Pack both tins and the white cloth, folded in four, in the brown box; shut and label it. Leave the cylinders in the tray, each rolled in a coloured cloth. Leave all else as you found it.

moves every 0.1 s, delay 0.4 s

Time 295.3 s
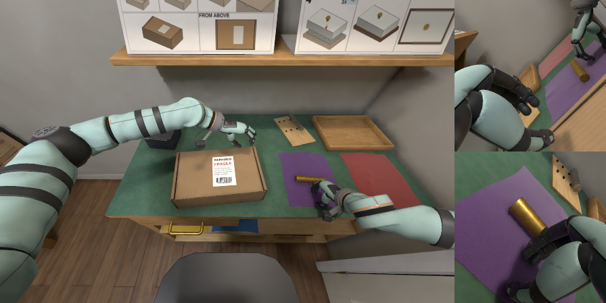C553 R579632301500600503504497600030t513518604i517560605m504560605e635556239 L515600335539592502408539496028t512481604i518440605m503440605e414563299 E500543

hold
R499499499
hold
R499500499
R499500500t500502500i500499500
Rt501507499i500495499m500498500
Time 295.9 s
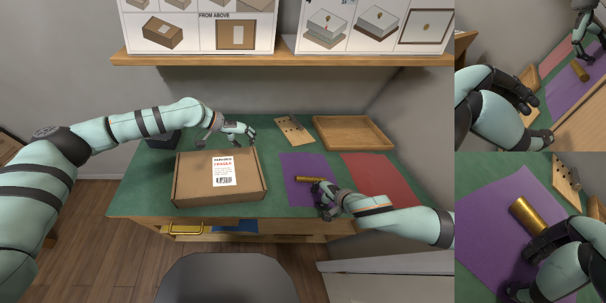C553 R579633301500600503504497600030t513518604i517560605m504560605e635557239 L515600335539592502408539496028t512481604i518440605m503440605e414563299 E500543

R500500501t500504500i500497500m500497500
R500500502t501506499i500497499m500498499
R500500502t501500500i500500501m500498500
R500500502t501503500i500499500m500499500
R499500502t501508499i500497500m500498500
R499500502t500501500i500496500m500497500
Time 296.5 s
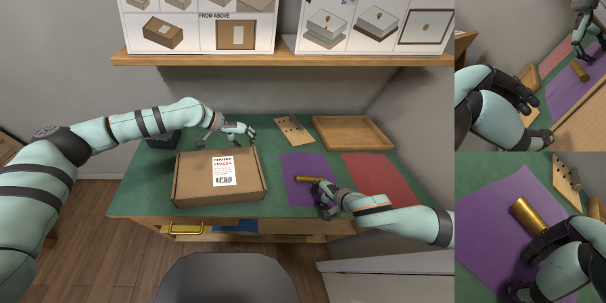C553 R579633301500600502503498600026t512519604i517557605m504558605e635557240 L515600335539592502408539496028t512481604i518440605m503440605e414564299 E500543

R500500502i500496500m500496500
R500500502i500497501m500496501
R500500502i500496500m500496500
R500500502m500496500
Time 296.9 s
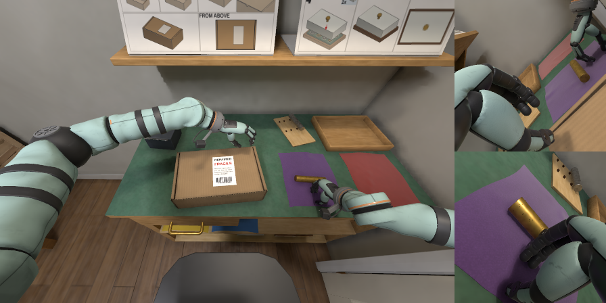C553 R579633302500600502503498600024t512519605i517555605m504556605e635558240 L515600335539592502408539496028t512481604i518440605m503440605e414564299 E500543

R499500502t500509499i500496499m500499499
R499500502t500503500i500497500m500498500
R500500502i500495500m500496500
R500500502
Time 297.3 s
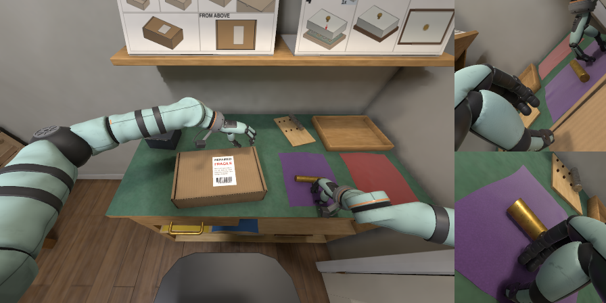C553 R580633303500600502504498600023t513515605i517551605m504552605e635558240 L515600335539592502408539496028t512481604i518440605m503440605e414564299 E500543

Ri500495500m500495500
R500500501i500495499m500495500
Ri500495499m500495500
Ri500495499m500495500
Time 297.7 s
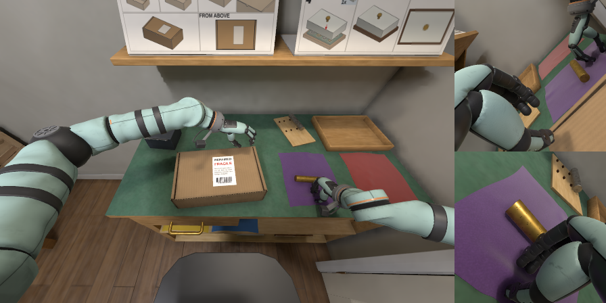C553 R579633304500600502504498600019t512515605i517546605m504548605e635558241 L515600335539592502408539496028t512481604i518440605m503440605e414564299 E500543

Rm500495500
Ri500497499m500495500
Rt501513498m500498499
Rt502521496i499494497m500497498
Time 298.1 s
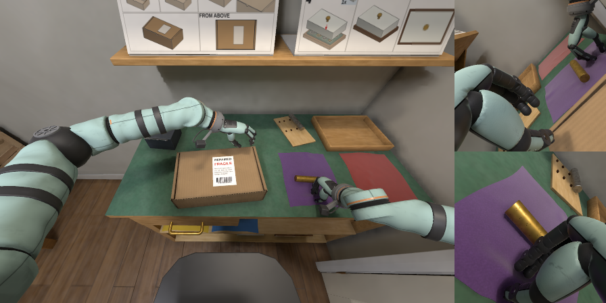C553 R579633304500600502503498600015t512514605i517541605m504543605e634558241 L515600335539592502408539496028t512481604i518440605m503440605e414564299 E500543

Rt502527493i499491495m500495496
Ri499491496
hold
Rt502517495
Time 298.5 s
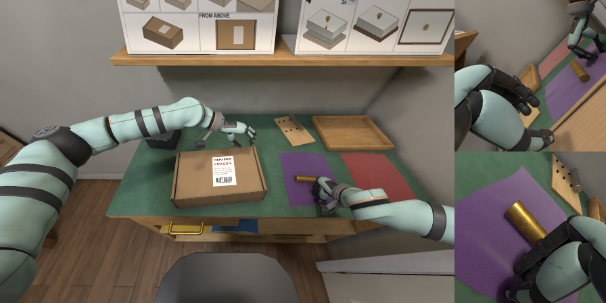C553 R579633304500600502503498600004t513521604i517537603m504539605e634559241 L515600335539592502408539496028t512481604i518440605m503440605e414564299 E500543

Rt502518494i499490495m502495498
Rt502519494m502494498
hold
R499500497
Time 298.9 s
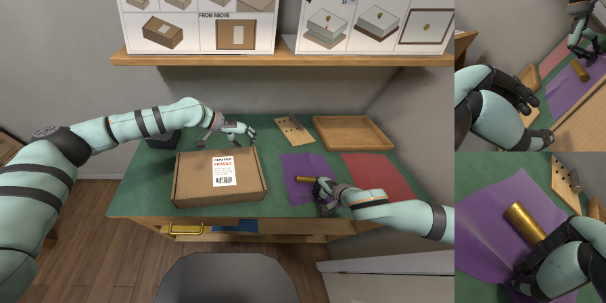C553 R579633304500600503503497600000t512526604i517536603m503537603e634558241 L515600335539592502408539496028t512481604i518440605m503440605e414563299 E500543

R499500496t502520493
hold
R500500496
hold
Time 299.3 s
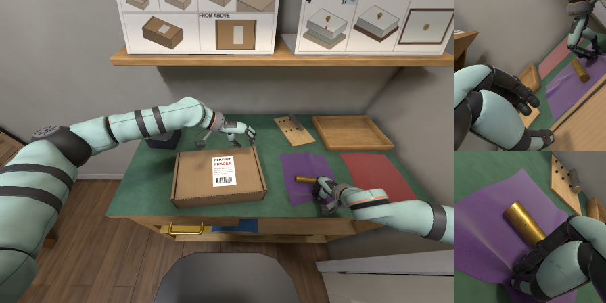C553 R579633304500600503503497600000t513527604i518536603m503536604e634558240 L515600335539592502408539496028t512481604i518440605m503440605e414563299 E500543

R499500497
R499500497
hold
R500499498
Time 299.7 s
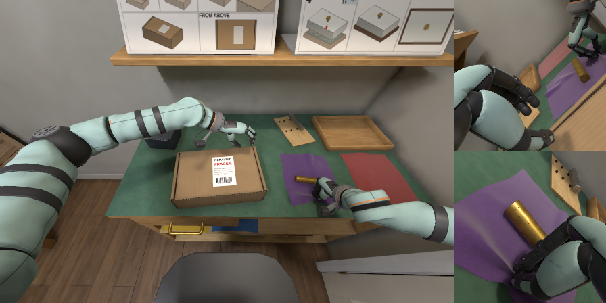C553 R580633304500600503504497600000t513528604i518537604m503536604e635558240 L515600335539592502408539496028t512481604i518440605m503440605e414563299 E500543

R500498498
R499497499
R499496500
R499494501
R499492501
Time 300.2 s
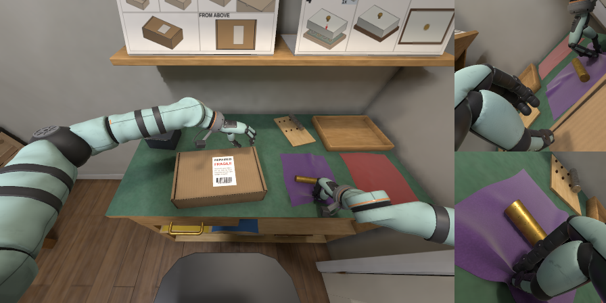C553 R580632303500600503504497600000t513528604i518537604m503536604e635557240 L515600334539592502408539496028t512481604i518440605m503440605e414563299 E500543

R499492502
R499493502
hold
hold
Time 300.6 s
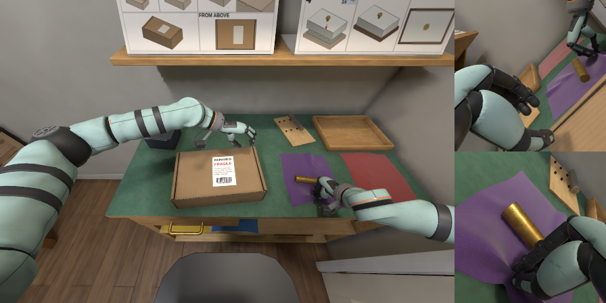C553 R579631304500600503504497600000t512528604i518537604m503536604e635556240 L515600335539592502408539496028t512481604i518440605m503440605e414563299 E500543

hold
R500496501499501500500
R500494503497501501500
R500492506495500501500
R500491508494500500500
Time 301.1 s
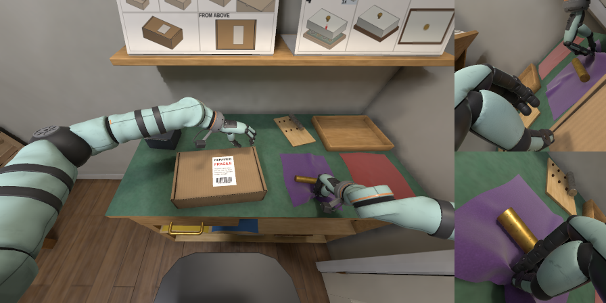C553 R579629305500600503503497600000t512528604i518537604m503536604e634555241 L515600335539592502408539496028t512481604i518440605m503440605e414563299 E500543

R500491509494501500500
R500491509494501500500
R500492510494500500500
R500493511494500500500
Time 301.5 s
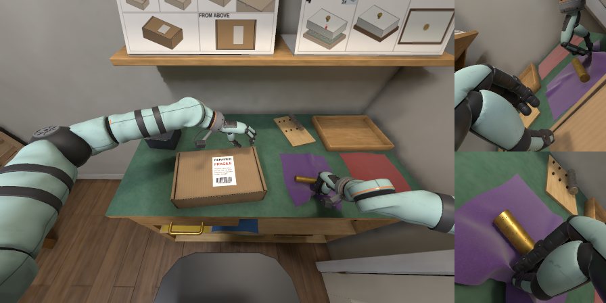C553 R580627307499600497504503600000t512528604i518537604m503536604e634554243 L515600335539592502408539496028t512481604i518440605m503440605e414563299 E500543

R500494511494501500500
R500495511494501500500
R500495511494500500500
R499496510495500501500
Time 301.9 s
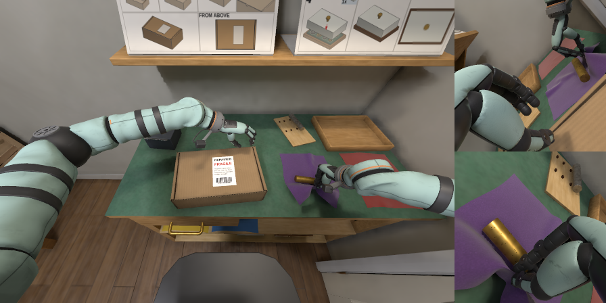C553 R580624311499599487505513599000t512528604i518537604m503536604e633554248 L515600335539592502408539496028t512481604i518440605m503440605e414563299 E500543

R499497508496501501500
R499498505
R499498502499500499500
hold
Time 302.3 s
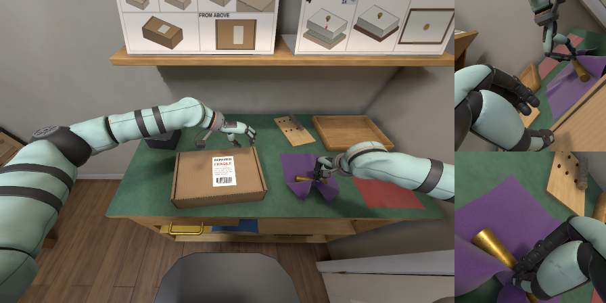C553 R580623316499598478506522597000t512528604i518537604m503536604e631556252 L515600334539592502408539496028t512481604i518440605m503440605e414563299 E500543

hold
R500499500498500500500
R500499502495500501500
R499499504492500501500
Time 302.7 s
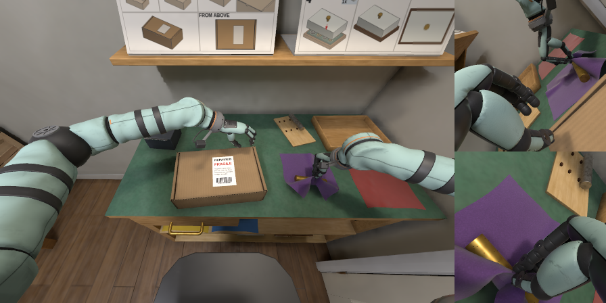C553 R580622318498597474506526596000t512529604i518537604m503536604e631557254 L515600334539592502408539496028t512481604i518440605m503440605e414563299 E500543

R500500505489500500500
R500500505488500500500
R499500505489501501500
R499500505489501501500
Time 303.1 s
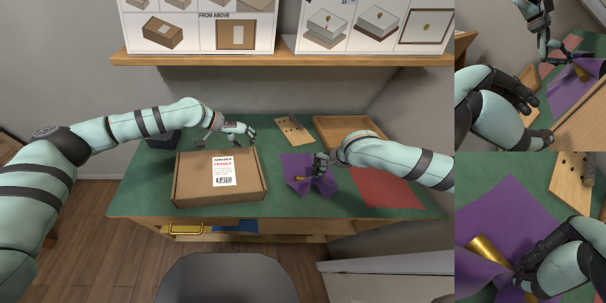C553 R580623319497595469506531595000t512529604i518537604m503536604e630558257 L515600334539592502408539496028t512481604i518440605m503440605e414563299 E500543

R500500505489500500500
R500500505489500500500
R499501505489500501500
R499503505489500501500
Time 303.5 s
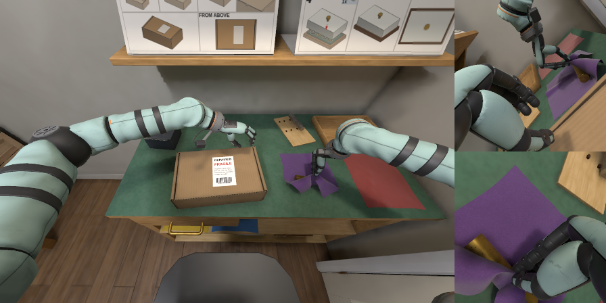C553 R580623321496588453506547588000t512529604i518537604m503536604e626560264 L515600334539592502408539496028t512481604i518440605m503440605e414563299 E500543

R500503505489500500500
R500503504489500500500
R499503504489500500500
R499503504489500500500
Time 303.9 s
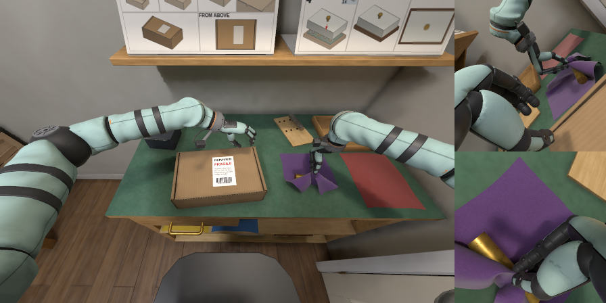C553 R580624323495578438505562578000t512529604i518537604m503536604e622562271 L515600334539592502408539496028t512481604i518440605m503440605e414563299 E500543

R500502503490500501500
R500501502493500501500
R499501501496500500500
R499500500498499499500
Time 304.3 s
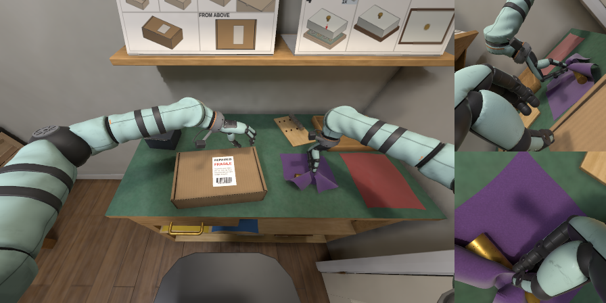C553 R581626325494566425505575566000t512529604i518537604m503536604e615565278 L515600334539592502408539496028t512481604i518440605m503440605e414563299 E500543

hold
R499498499500500500500
hold
hold
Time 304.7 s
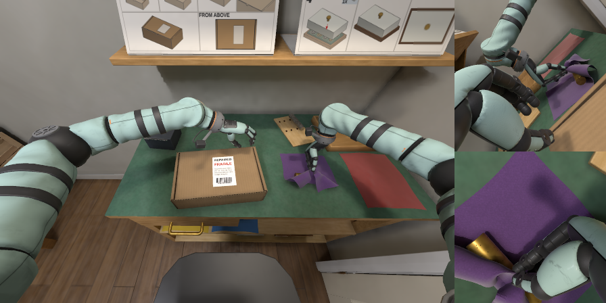C553 R581627326494558419504581558000t512529604i518537604m503536604e612566282 L515600334539592502408539496028t512481604i518440605m503440605e414563299 E500543

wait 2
R500499500
R500500502499500500500
R500500505498500500500
R499501506498500500500
R499501506498500500500
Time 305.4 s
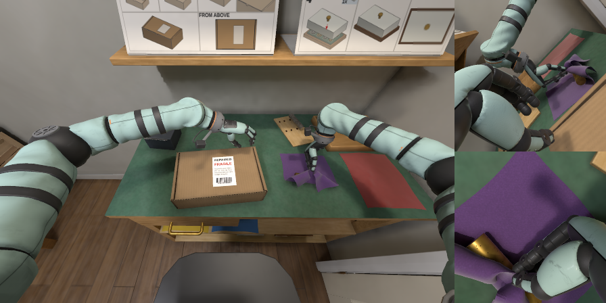C553 R581627326494558419504582558000t512529604i518537604m503536604e612566282 L515600334539592502408539496028t512481604i518440605m503440605e414563299 E500543

R499501506498500500500
R500502506
R500502505499500500500
R500502505
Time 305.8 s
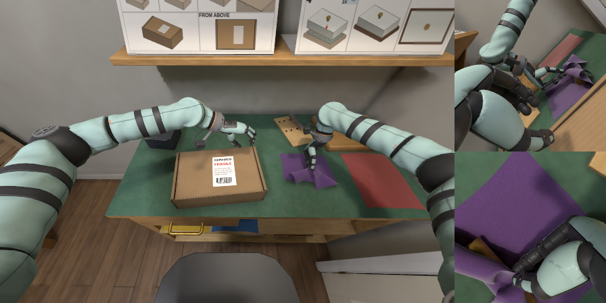C553 R581628329494555417504583555000t512529604i518537604m503536604e608567285 L515600334539592502408539496028t512481604i518440605m503440605e414563299 E500543

R499503505
R499502505
R499502504
R500501502
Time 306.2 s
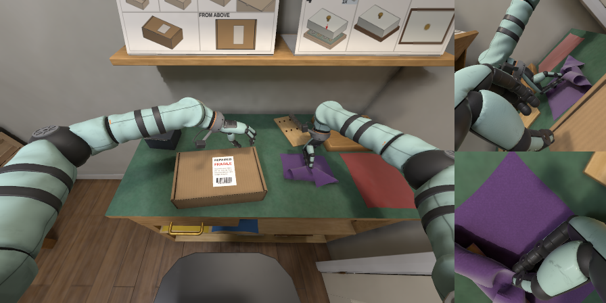C553 R581630332493553415503585553000t512529604i518537604m503536604e604569288 L515600334539592502408539496028t512481604i518440605m503440605e414563299 E500543

R500500501
hold
hold
R499498499
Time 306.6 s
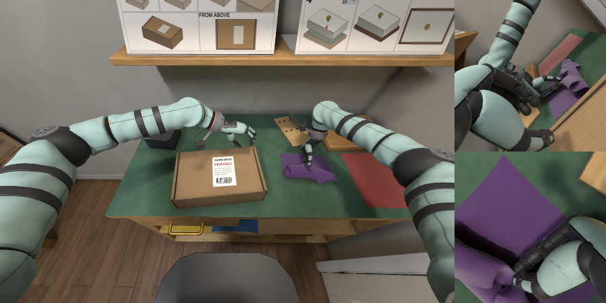C553 R581631334494553415503585553000t512529604i518537604m503536604e602570289 L515600334539592502408539496028t512481604i518440605m503440605e414563299 E500543

hold
hold
R500498500501500500500t502514496i499495497m501500499
R500497502502500500500t501508499i500503500m500505500
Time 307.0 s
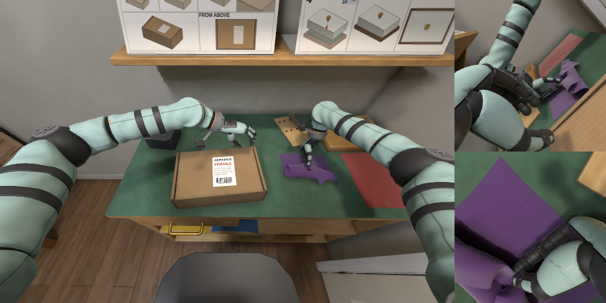C553 R581632335494553416503585553000t512529604i518537604m503536604e601570289 L515600334539592502408539496028t512481604i518440605m503440605e414563299 E500543

R500495504504500499500t501498501i500513502m500514501
R500494505506500499500t501502501i499507501m500508501
R499493505508500500500t501495501i499512500m501512500
R499491505509500500500t500498500i499504500m500504500
R500490505510500499500t500493500i500508500m500508500
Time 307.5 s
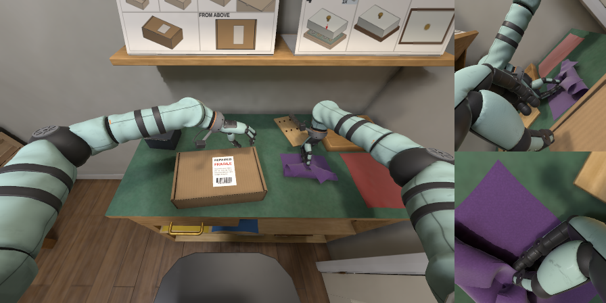C553 R581631336494556417504583556000t512532604i519542605m503542605e602569289 L515600334539592502408539496028t512481604i518440605m503440605e414563299 E500543

R500490504510500499500t500498499i500501500m500501500
R500490502511500499500t500493500i500506500m500506500
R500489501511500499500t500498500i500502500m500502500
R499488499511500500500t500493500i500507500m500507500
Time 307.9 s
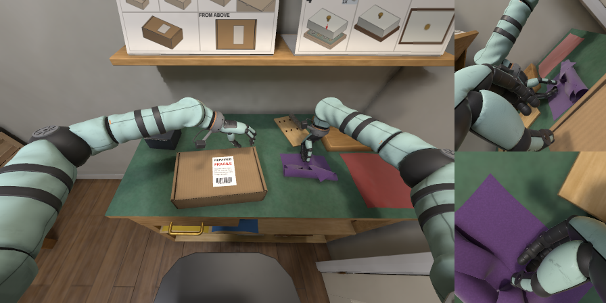C553 R582629339495567426504575566011t513528605i517551605m503551605e606567287 L515600334539592502408539496028t512481604i518440605m503440605e414563299 E500543

R499488497511500500500t500498500i500502500m500502500
R499489496510500499500t500494500i500505500m500505500
R499488496510501499500t500498500i500502500m500502500
R499489496510501500500t500496500i500503500m500503500
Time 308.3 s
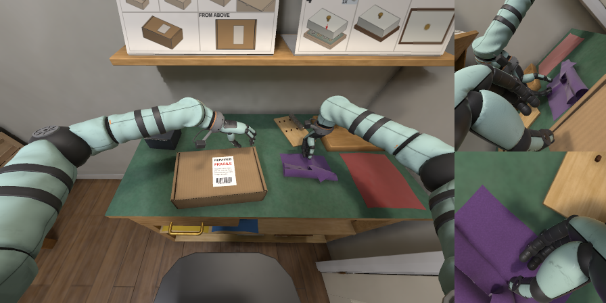C553 R582625341496578438505562578020t513523604i518556605m503556605e612565282 L515600334539592502408539496028t512481604i518440605m503440605e414563299 E500543

R499490496509500500500i500502500m500502500
R499491496507500500500i500502500m500502500
R499493497505500500500
hold
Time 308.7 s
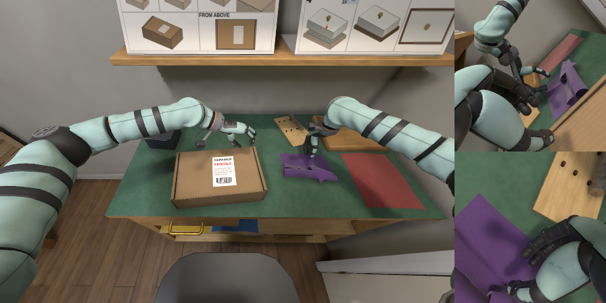C553 R582621340496587451506549587029t513519604i518560605m503560605e618562276 L515600334539592502408539496028t512481604i518440605m503440605e414563299 E500543

hold
hold
hold
hold
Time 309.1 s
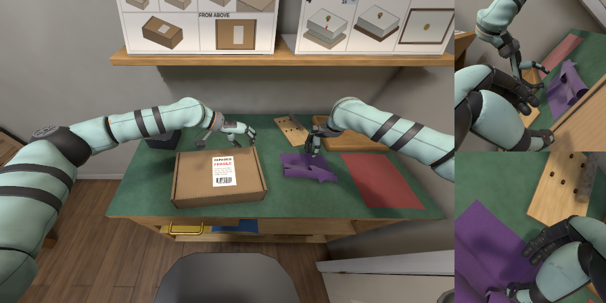C553 R581619340496591458506542591032t512517604i518562605m503562605e621561273 L515600334539592502408539496028t512481604i518440605m503440605e414563299 E500543

hold
R501497496504500499500t500497500i500502500m500502500
R502496493508500499500
R502495489511500499500t500494500i500506500m500506500
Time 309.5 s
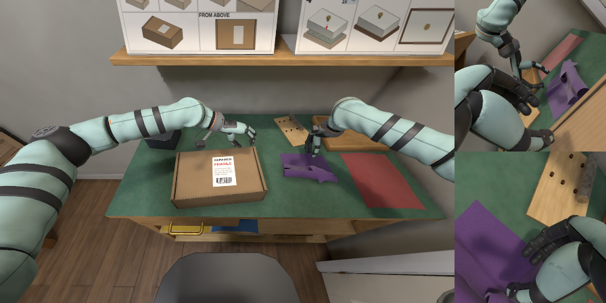C553 R581619339496591458506542591032t512517604i518562605m503562605e621561273 L515600334539592502408539496028t512481604i518440605m503440605e414563299 E500543

R503495486513501499500t500498500i500502500m500502500
R503495486514501499500t500493500i500507500m500507500
R503495486514501499500t500498500i500502500m500502500
R503495486515500499500t500493500i500507500m500507500
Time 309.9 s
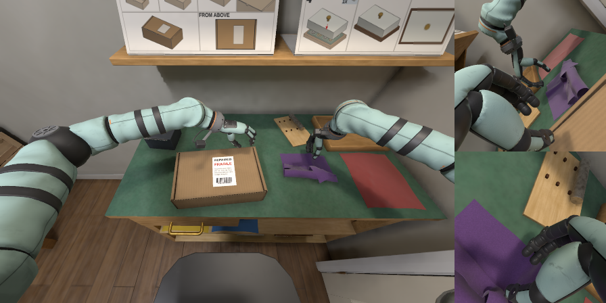C553 R582618337497595468507532594038t512514604i518564605m503564605e624560267 L515600334539592502408539496028t512481604i518440605m503440605e414563299 E500543

R503496485515500499500t500498500i500501500m500501500
R504498485514501499500t500493500i500506500m500506500
R504501484514501499500t501498500i500501500m500501500
R504503483515500498500t501493500i500507500m500507500
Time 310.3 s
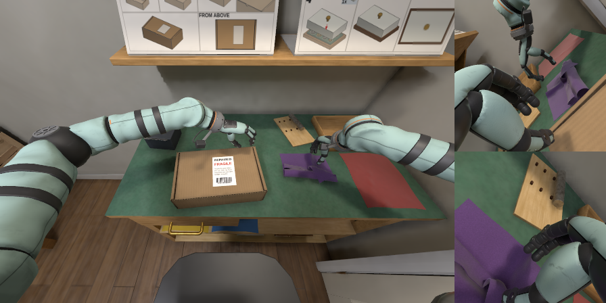C553 R584617332499600490508510599047t512510604i518569605m503570605e630556257 L515600334539592502408539496028t512481604i518440605m503440605e414563299 E500543

R505505483515500498500t500498500i500502500m500502500
R504506484514500499500t500493500i500507500m500507500
R503507485513500499500t500498500i500502500m500502500
R503510488510500499500t500493500i500507500m500507500
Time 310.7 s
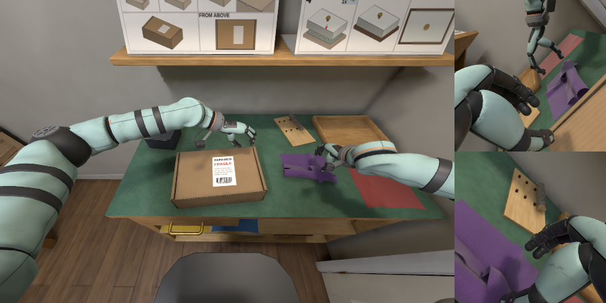C553 R586617326501599513509487599056t513505604i518574605m503574605e633553246 L515600334539592502408539496028t512481604i518440605m503440605e414563299 E500543

R502512492507500499500t500490499i500509499m500511500
R501515497504500499500t500490499i500509499
R501515501i500506499
R500512503
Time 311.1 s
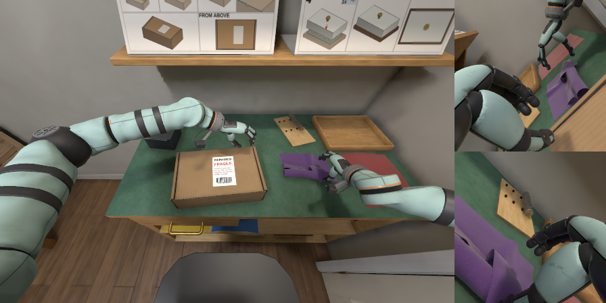C553 R588621321502595531509469595067t513499605i518580606m503579605e635555239 L515600335539592502408539496028t512481604i518440605m503440605e414563299 E500543

R500507503
R500502502
hold
R499498499
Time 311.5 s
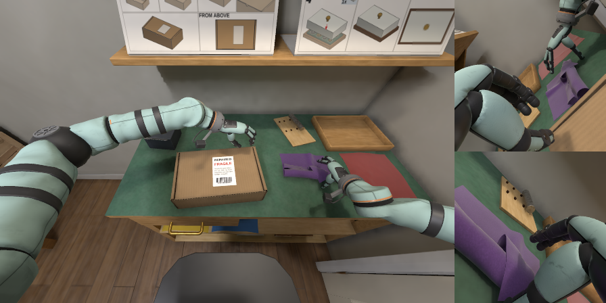C553 R589628321503594534509466594081t513490603i518589604m503589605e634562238 L515600335539592502408539496028t512481604i518440605m503440605e414563299 E500543

hold
hold
R499498501
R499498504
R500498507
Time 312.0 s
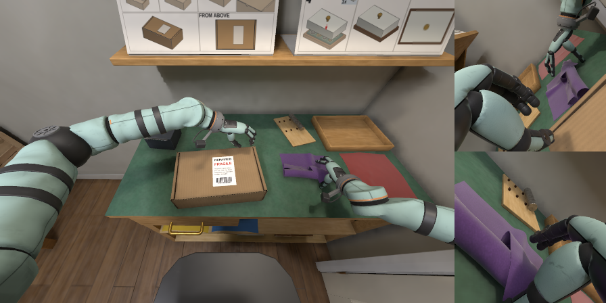C553 R589629322503594534509466594081t513490603i518588605m503589605e634563238 L515600335539592502408539496028t512481604i518440605m503440605e414563299 E500543

R500497508
R500495508
R500492506
R500490504
R500489503
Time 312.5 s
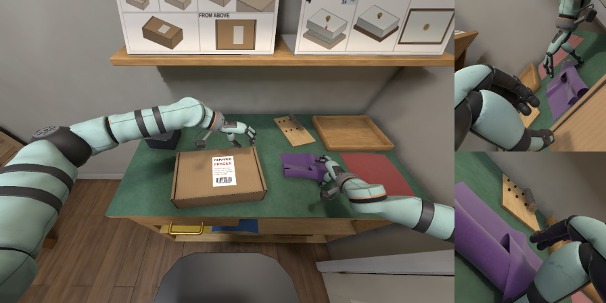C553 R589629325503594534509466594081t513490603i518588605m503589605e634564240 L515600335539592502408539496028t512481604i518440605m503440605e414563299 E500543

R500489504
R500489505
R500490505
R499492506
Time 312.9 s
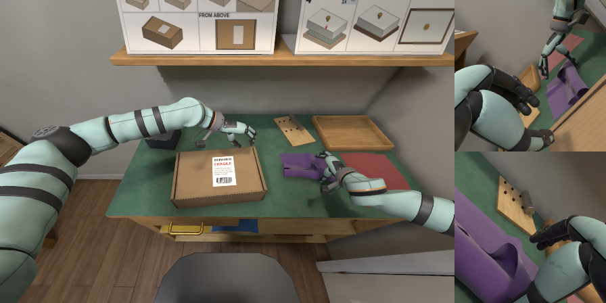C553 R590626327503594534509466594081t513490603i518588605m503589605e634562241 L515600334539592502408539496028t512481604i518440605m503440605e414563299 E500543

R499493508
R500495509
R500497509e498501508
R500499508
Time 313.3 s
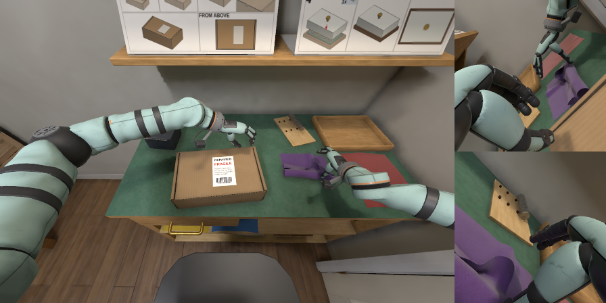C553 R590622330503594534509466594081t513490603i518588605m503589605e634561243 L515600335539592502408539496028t512481604i518440605m503440605e414563299 E500543

R501500509
R500502508
R500503507
R500504507
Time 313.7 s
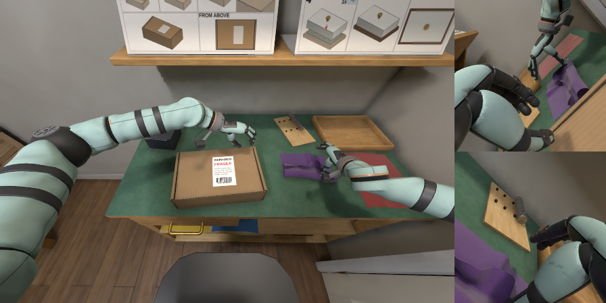C553 R590622335503594534509466594081t513490603i518588605m503589605e633561245 L515600335539592502408539496028t512481604i518440605m503440605e414564299 E500543

R500504508
R500504508
R500503508
R499502508
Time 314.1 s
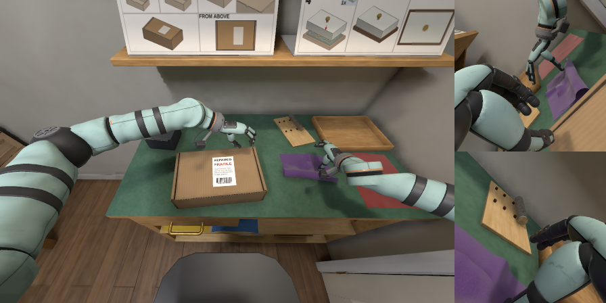C553 R591624338503594534509466594081t513490603i518588605m503589605e632565248 L515601335539592502408539496028t512481604i518440605m503440605e414564299 E500543

R499501508
R500500509
R500498509
R500498509
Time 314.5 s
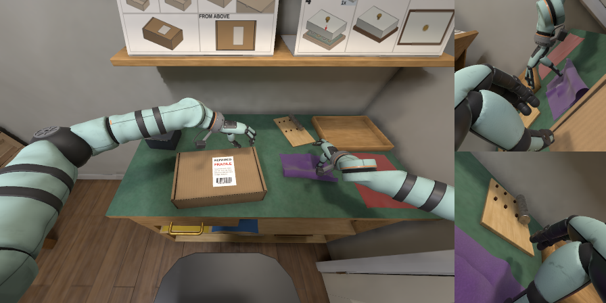C553 R591626343503594534509466594081t513490603i518588605m503589605e631568250 L515601335539592502408539496028t512481604i518440605m503440605e414564299 E500543

R499498509
R499498508
R500498505
R499498503
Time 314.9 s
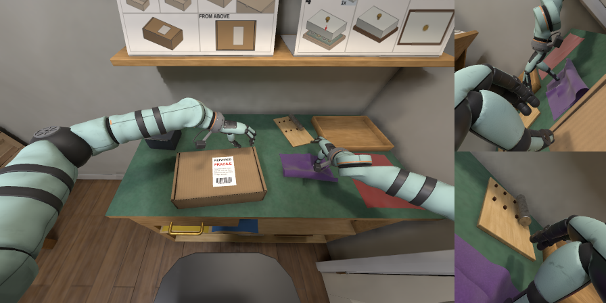C553 R591627347503594534509466594081t513490603i518588605m503589605e629570253 L515601335539592502408539496028t512481604i518440605m503440605e414564299 E500543

R499498501
hold
hold
R497493494501500500500
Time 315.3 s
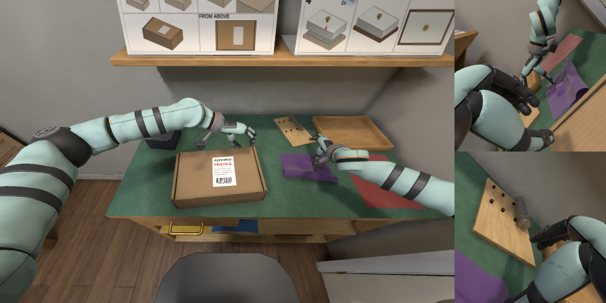C553 R591627350503594534509466594081t513490603i518588605m503589605e628570255 L515601335539592502408539496028t512481604i518440605m503440605e414564299 E500543

R495488488502500500500
R493485481503500500500
R492484476504500499500
R490488473504500499500e506491487
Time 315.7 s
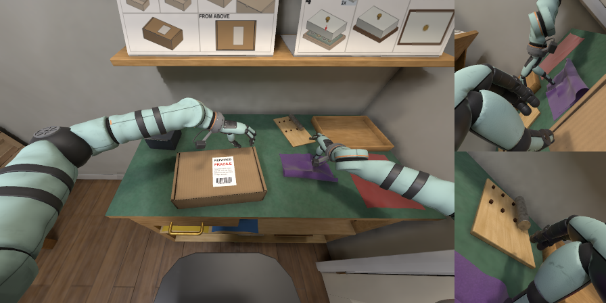C553 R591626350503594535509465593081t513490603i518588605m503589605e629570254 L515601335539592502408539496028t512481604i518440605m503440605e414564299 E500543

R489493471503500500500e505494487
R489495470503500500500e504498485
R489496470504500499500e503500486
R489497471504500499500
